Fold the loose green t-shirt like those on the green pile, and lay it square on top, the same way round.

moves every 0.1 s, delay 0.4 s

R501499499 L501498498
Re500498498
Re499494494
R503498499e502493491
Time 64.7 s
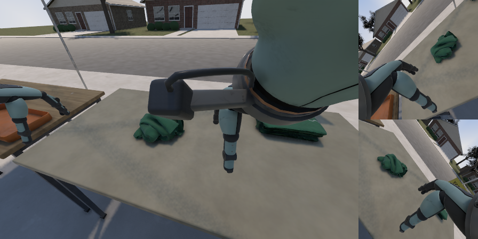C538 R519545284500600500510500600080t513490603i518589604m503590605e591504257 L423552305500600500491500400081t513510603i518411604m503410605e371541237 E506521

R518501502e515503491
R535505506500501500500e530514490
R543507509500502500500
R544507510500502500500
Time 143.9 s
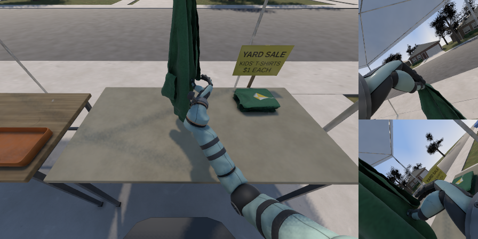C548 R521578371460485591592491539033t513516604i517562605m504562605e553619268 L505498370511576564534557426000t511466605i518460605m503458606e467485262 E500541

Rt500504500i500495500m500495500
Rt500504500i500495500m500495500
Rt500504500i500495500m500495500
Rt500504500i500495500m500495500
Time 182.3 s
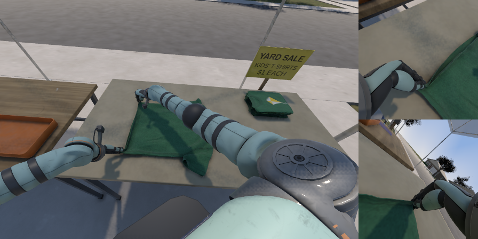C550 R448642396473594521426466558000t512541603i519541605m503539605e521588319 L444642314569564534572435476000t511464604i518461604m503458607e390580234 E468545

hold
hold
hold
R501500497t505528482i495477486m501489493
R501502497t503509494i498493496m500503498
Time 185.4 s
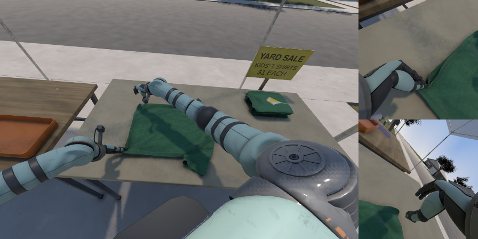C550 R453631393473594521426466558043t513511604i517567605m503568605e536593321 L445642314569564534572435476000t511464604i518461604m503458607e391580234 E468545

R521484489
R529486486499501500500
R537488482499504499500
R541490480498505498500
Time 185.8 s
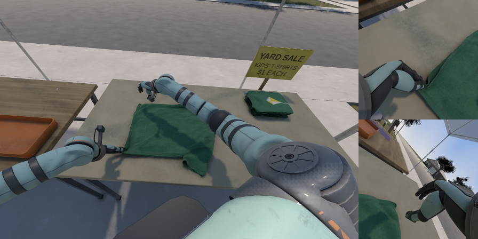C550 R461624389473594521426466558043t513511604i517567605m503568605e547597321 L444642314569564534572435476000t511464604i518461604m503458607e390580234 E468545

R542490480498505498500
R541490480498505499500
R541490481498505499500
R541490481498505498500
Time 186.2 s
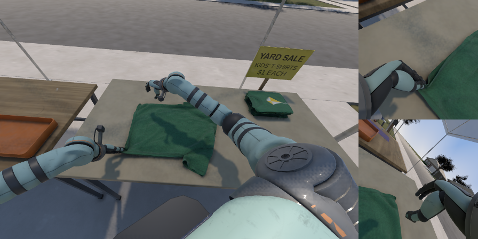C550 R474618383474594521427467560043t513511604i517567605m503568605e562599319 L444642314569564534572435476000t511464604i518461604m503458607e390580234 E468545

R541490480498505498500
R542490480498505498500
R542490480498505498500
R541490480498505499500
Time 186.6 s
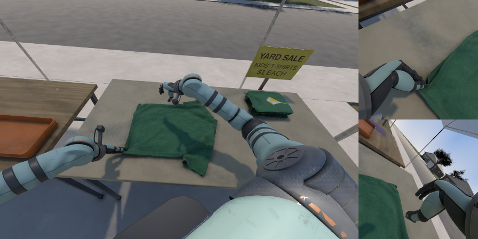C550 R492614375478595521432469566043t513511604i517567605m503568605e579598314 L444642314569564534572435476000t511464604i518461604m503458607e390580235 E468545

R541490481498505499500
R541490481498505498500e532483476
R542490480498505498500e529484473
R542490480498505498500e528484470
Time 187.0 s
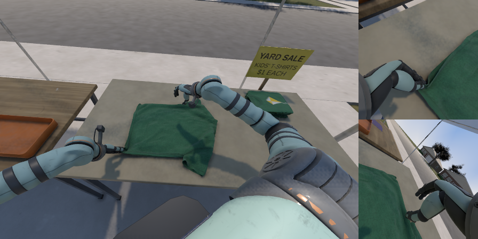C550 R511610366482596520436473572043t513511604i517567605m503568605e596593306 L444642314569564534572435476000t511464604i518461604m503458607e390580235 E468545

R542490480498505498500e525486467
R542490481498506498500e522489465
R539491482498505498500e517492466
R524494489499503499500
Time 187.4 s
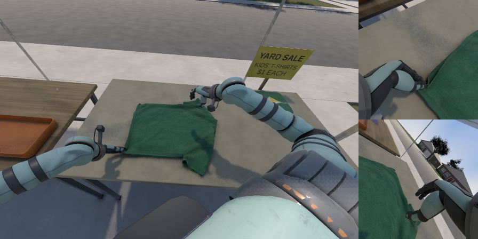C550 R529606358485597519441476577043t513511604i517567605m503568605e611586294 L444642314569564534572435476000t511464604i518461604m503458607e390580235 E468545

R508497496
hold
hold
hold
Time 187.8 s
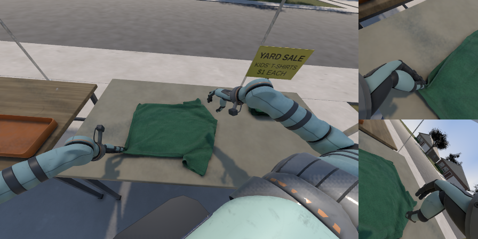C550 R547603350489598517447479582043t513511604i517567605m503568605e621581279 L444642315569564534572435476000t511464604i518461604m503458607e390580235 E468545

hold
R501498498
hold
hold
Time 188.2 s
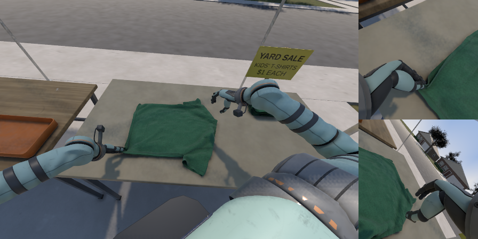C550 R549602349489598517447480583043t513511604i517567605m503568605e622581277 L444642315569564534572435476000t511464604i518461604m503458607e390580235 E468545

R500498499
hold
hold
hold
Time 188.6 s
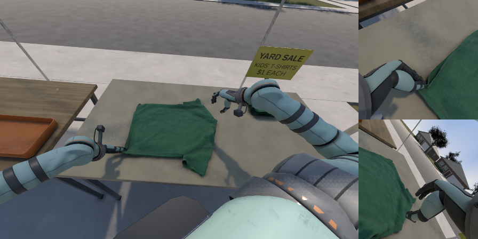C550 R549602349489598517448480583043t513511604i517567605m503568605e622581277 L444642315569564534572435476000t511464604i518461604m503458607e390580235 E468545

R498499500 L499499498500499500500 B500500498
R496499501500499500500 L497499498 B499501496
R495498502 L496498498500499500500 B499501495
R493497502500499500500 L495498496500498500500 B499501493
R492498503500498500500 L494499496 B499502491
R491498504500498500500 L494499496500498500500 B498502489
R489498504500498500500 L492499496500497500500 B498502488
